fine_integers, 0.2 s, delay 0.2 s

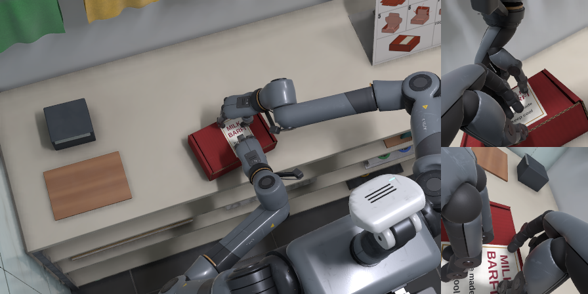R 551 8 81, 1 2 -100, 50 87 2, 25, tips 16 18 123, 26 76 125, 6 44 75, -13 40 67. L 452 3 94, 31 -14 -94, -95 -6 -31, 16, tips 17 -30 124, 25 -62 124, 6 -63 124, -13 -40 67. Base. Camera -21 435 1779, 29 -20 -94, -42 -91 6
55122,833,8146,8070,30314,326,2528,1646,1786,12344,2613,7557,12530,560,4371,7479,-1310,4022,6694,45221,255,9441,-21466,20723,-4970,1557,1694,-3050,12376,2492,-6245,12429,560,-6268,12413,-1309,-4002,6653,0,0,0

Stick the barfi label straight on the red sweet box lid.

55125,605,6994,8123,30371,-48,3090,1643,1710,12348,2720,8427,12620,560,4428,7493,-1311,4026,6656,45633,344,9228,-21489,20738,-4957,1528,1692,-3019,12347,2518,-6215,12435,560,-6235,12417,-1314,-4015,6620,-4,0,1
